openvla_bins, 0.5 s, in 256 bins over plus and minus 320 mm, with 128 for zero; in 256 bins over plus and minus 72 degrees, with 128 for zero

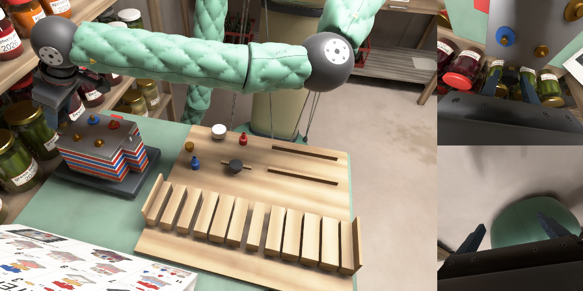R -101 125 1564, 45 43 78, -10 -85 53, 110. L -369 -69 668, -41 56 72, -18 73 -66, 43. Base. Camera 1441, -1 -67 -74

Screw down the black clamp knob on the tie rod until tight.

128 128 128 128 128 128 255 128 128 128 127 75 71 101 128 128 128
